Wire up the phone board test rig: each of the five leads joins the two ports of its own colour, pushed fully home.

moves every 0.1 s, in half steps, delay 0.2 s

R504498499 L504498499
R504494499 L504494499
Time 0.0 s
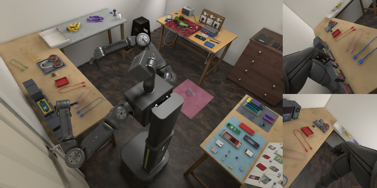C552 R423721487500600500433500574081t513490603i518589604m503590605r489590602l476588586e512666492 L387740398500600500567500426081t513510603i518411604m503410605r489410602l476412586e429716314

R504482499e498484499 L502480499e498482501
R502464501e498466499 L502462499e498464501
R504446501e498452499 L502446501e498448501
R504438499e498450499 L504440501e497446503
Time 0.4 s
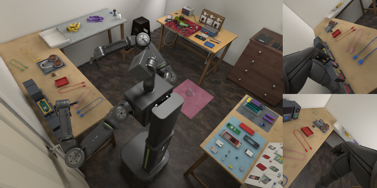C552 R423717488500600500433500574081t513490603i518589604m503590605r489590602l476588586e512663492 L387735398500600500567500426081t513510603i518411604m503410605r489410602l476412586e429714314

R504440499e498450499 L504440501e497448503
R502444499e498450499 L504442499e499448502
R502448499e498450499 L502448499e500448500
R504450499e498450499 L502450499e500448500
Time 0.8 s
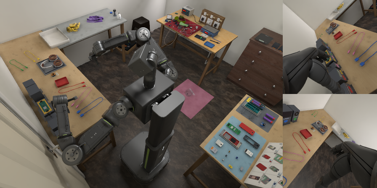C552 R423706487500600500433500574081t513490603i518589604m503590605r489590602l476588586e512654492 L387725398500600500567500426081t513510603i518411604m503410605r489410602l476412586e429704314

R504458499e496454501 L504458499e502450499
R504472501e496468501 L504472501e501462498
R504488501
hold
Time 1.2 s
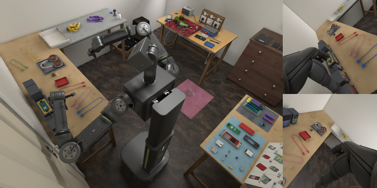C552 R423700487500600500433500574081t513490603i518589604m503590605r489590602l476588586e512645492 L387719398500600500567500426081t513510603i518411604m503410605r489410602l476412586e429696314

hold
hold
hold
hold
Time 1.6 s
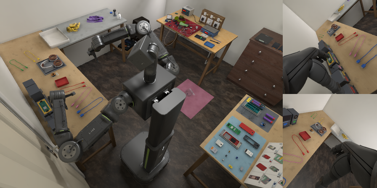C552 R423700487500600500433500574081t513490603i518589604m503590605r489590602l476588586e512645492 L387718398500600500567500426081t513510603i518411604m503410605r489410602l476412586e429695314

R503500497 L504498499
R501508489498496501500
R497518474494490500500e490522509
R492530457490482501500e485536514
R489540439486474502500e483552519
R489550422482466503500e480568524
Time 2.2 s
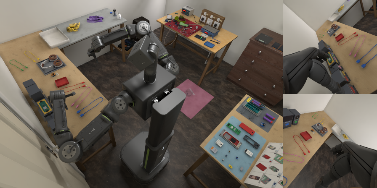C552 R423702484500600498430502572081t513490603i518589604m503590605r489590602l476588586e511648493 L387718398500600500567500426081t513510603i518411604m503410605r489410602l476412586e429695314

R488550406477462506500e478584527
R489546393474458511500e478598527
R491538386469458517500e482614526
R493524386465456522500e488632524
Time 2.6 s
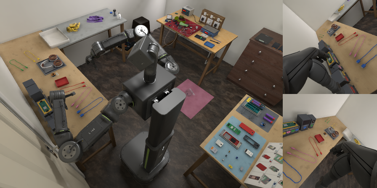C552 R420711470500599487417507555081t513490603i518589604m503590605r489590602l476588586e508661498 L387718398500600500567500426081t513510603i518411604m503410605r489410602l476412586e429695314

R497508393461460530500e495644520
R500490411458466537500e503654510
R501474435457474545500e515666500
R502462468456484550500e528670490
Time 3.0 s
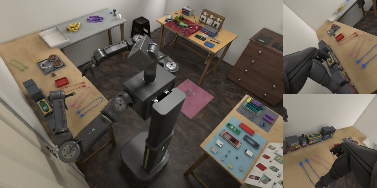C552 R418714447490592462404501528081t513490603i518589604m503590605r489590602l476588586e506685501 L387719398500600500567500426081t513510603i518411604m503410605r489410602l476412586e430695314

R505456505457496554500e541674476
R512460549461512554500e556670463
R519474590466526551500e569668450
R532496628472540547500e582658438
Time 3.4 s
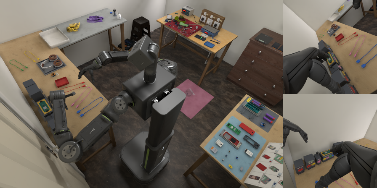C552 R417706445467573440406478525081t513490603i518589604m503590605r489590602l476588586e513715498 L387718398500600500567500426081t513510603i518411604m503410605r489410602l476412586e430695314

R549522659480550539500e593646424
R569550680488560530500e603632415
R592576688495566520500e609614407
R617600687503570510500e614596402
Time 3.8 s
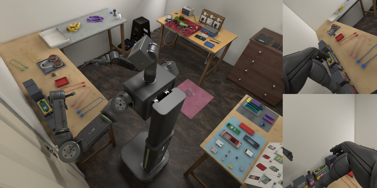C552 R423707471434552445425461553081t513490603i518589604m503590605r489590602l476588586e529742486 L387718398500600500567500426081t513510603i518411604m503410605r489410602l476412586e429695314

R641614677508572498500e615576399
R659620659513570488500e613558400
R671618637517566479500e608542403
R675612613520558474500e599526410
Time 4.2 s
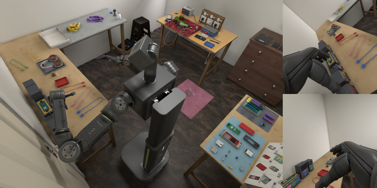C552 R445726504417551479454457578081t513490603i518589604m503590605r489590602l476588586e550757469 L387718398500600500567500426081t513510603i518411604m503410605r489410602l476412586e429695314

R673598591520552469500e591514416
R663582571518544468500e581506425
R646566555516538468500e568498437
R625550540515530473500e554496449
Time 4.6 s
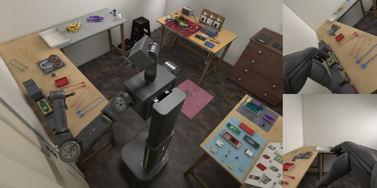C552 R472743521423563509472454584081t513490603i518589604m503590605r489590602l476588586e567760455 L387718398500600500567500426081t513510603i518411604m503410605r489410602l476412586e429695314

R599536528512522478500e543494459
R571524517510514483500
R540512510506508490500
R519504503
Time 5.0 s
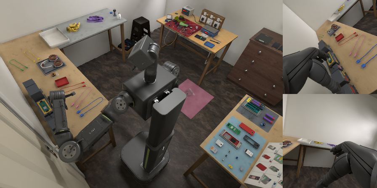C552 R494752529437573527479451585081t513490603i518589604m503590605r489590602l476588586e576759447 L387718398500600500567500426081t513510603i518411604m503410605r489410602l476412586e429695314

R506500500499502498500
hold
hold
hold
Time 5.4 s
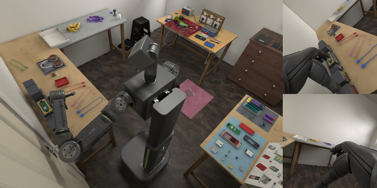C552 R497753530441575530480450584081t513490603i518589604m503590605r489590602l476588586e577759446 L387718398500600500567500426081t513510603i518411604m503410605r489410602l476412586e429695314

hold
hold
R504500499
hold
hold
R504498499
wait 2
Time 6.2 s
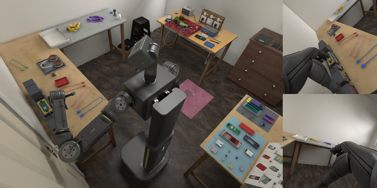C552 R497753529441575530480451585081t513490603i518589604m503590605r489590602l476588586e577759446 L387718398500600500567500426081t513510603i518411604m503410605r489410602l476412586e429695314

hold
B500499503
B500498510
B501495519
B502493528
B502491537
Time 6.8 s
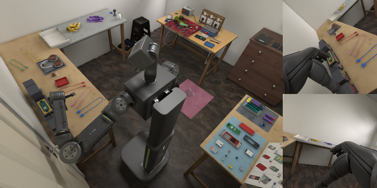C552 R494753529440575528477450584081t513490603i518589604m503590605r489590602l476588586e576759448 L388719395500600500569500428081t513510603i518411604m503410605r489410602l476412586e432695312

B502490545
B503488552
B504486558
B504485564
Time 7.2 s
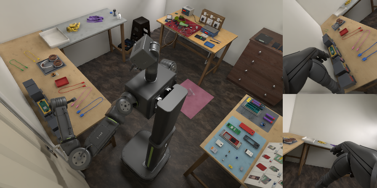C552 R477753527436575519465450580081t513490603i518589604m503590605r489590602l476588586e571759457 L392718378500600500579500439081t513510603i518411604m503410605r489410602l476412586e446695304

B504484570
B504483574
B505482578
B505481580
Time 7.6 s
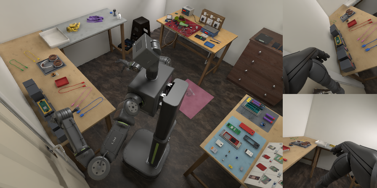C552 R457753520434575507451451572081t513490603i518589604m503590605r489590602l476588586e561759471 L401718359500600500589500455081t513510603i518411604m503410605r489410602l476412586e470695295

R502500502 B505480582
B505480583
B505481583
B505481582
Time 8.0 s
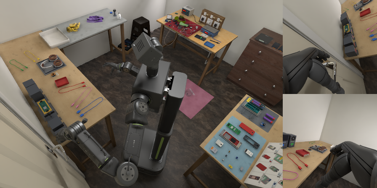C552 R433753507434575490435451558081t513490603i518589604m503590605r489590602l476588586e546759484 L418718336500600500597500478081t513510603i518411604m503410605r489410602l476412586e501695291

B505481580
B505482577
B505483572
B504484567
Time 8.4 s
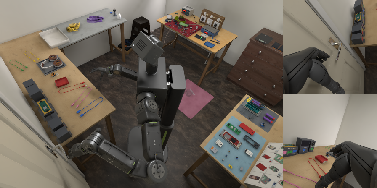C552 R411753485439575473422451538081t513490603i518589604m503590605r489590602l476588586e528759492 L442718316500600500600500504081t513510603i518411604m503410605r489410602l476412586e531695294

B503485562
B503487556
B503489549
B503490542
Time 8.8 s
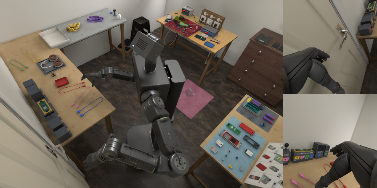C552 R401753470444575464417451525081t513490603i518589604m503590605r489590602l476588586e513759496 L459718308500600500598500520081t513510603i518411604m503410605r489410602l476412586e553695302

B502492534
B501494525
B500496516
B500498507
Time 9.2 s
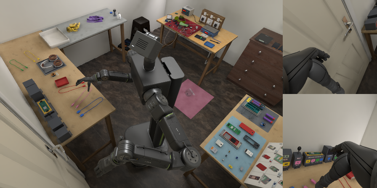C552 R396753458449575458415451516081t513490603i518589604m503590605r489590602l476588586e505759497 L471718304500600500595500531081t513510603i518411604m503410605r489410602l476412586e564695308

B500500505
B498499510
B496497519
B494496527
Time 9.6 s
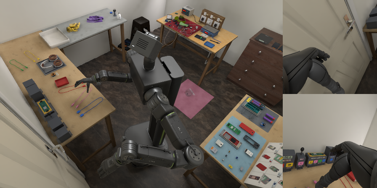C552 R395753456450575457414451514081t513490603i518589604m503590605r489590602l476588586e503759497 L473719303500600500594500533081t513510603i518411604m503410605r489410602l476412586e568695309

B493495536
B491494544
B490493551
B489492557
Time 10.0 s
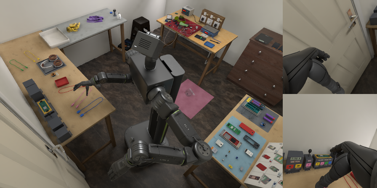C552 R396753445454575452413450505081t513490603i518589604m503590605r489590602l476588586e499759497 L489718301500600500591500543081t513510603i518411604m503410605r489410602l476412586e582695317

B488491564
B486490570
B485489574
B485489577
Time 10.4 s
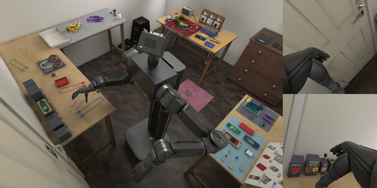C552 R399753424464575444414451489081t513490603i518589604m503590605r489590602l476588586e491759495 L518719301500600500581500559081t513510603i518411604m503410605r489410602l476412586e607695334

B485489580
B484488582
B484487583
B484488583
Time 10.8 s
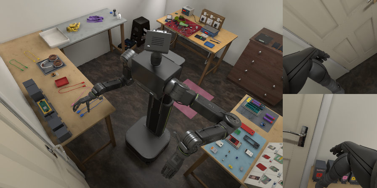C552 R411753397480575437420451466081t513490603i518589604m503590605r489590602l476588586e482759490 L559719310500600500562500578081t513510603i518411604m503410605r489410602l476412586e632695361

B484488583
B484488581
B485489578
B486490574
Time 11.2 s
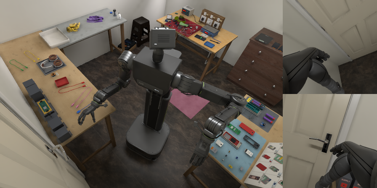C552 R426753379494575434429450450081t513490603i518589604m503590605r489590602l476588586e474759484 L589718325500600500544500590081t513510603i518411604m503410605r489410602l476412586e651695395

B486490570
B487490564
B488491558
B490493552
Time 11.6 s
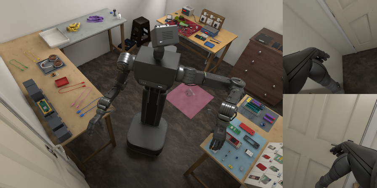C552 R445753363510575434443450435081t513490603i518589604m503590605r489590602l476588586e468759476 L616718348500600500522500598081t513510603i518411604m503410605r489410602l476412586e660695428

B491494545
B493495537
B494496529
B496497520
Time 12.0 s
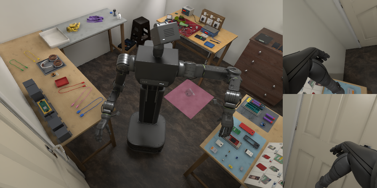C552 R456753356518575436450450429081t513490603i518589604m503590605r489590602l476588586e466759471 L628718362500600500511500599081t513510603i518411604m503410605r489410602l476412586e663695449

B498498511
hold
hold
hold
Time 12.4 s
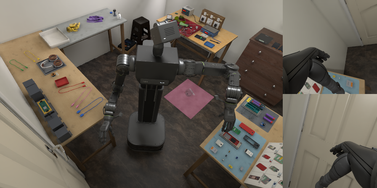C552 R460753354520575437453450427081t513490603i518589604m503590605r489590602l476588586e465759469 L631718367500600500507500600081t513510603i518411604m503410605r489410602l476412586e662695456

hold
hold
hold
E490500
E470499
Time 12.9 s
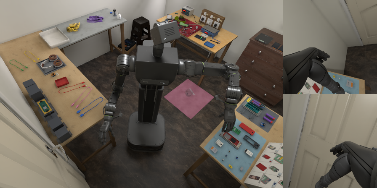C552 R460753354520575437453450427081t513490603i518589604m503590605r489590602l476588586e465759470 L631718366500600500507500600081t513510603i518411604m503410605r489410602l476412586e663695455

E441499
E411498
E383498
E361497
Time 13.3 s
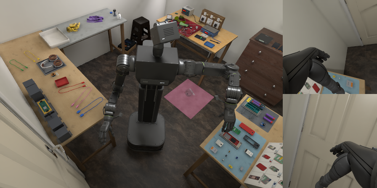C552 R460753354520575437453451427081t513490603i518589604m503590605r489590602l476588586e465759470 L631718366500600500507500600081t513510603i518411604m503410605r489410602l476412586e663695455

E345497
E336497
E335497
E342497
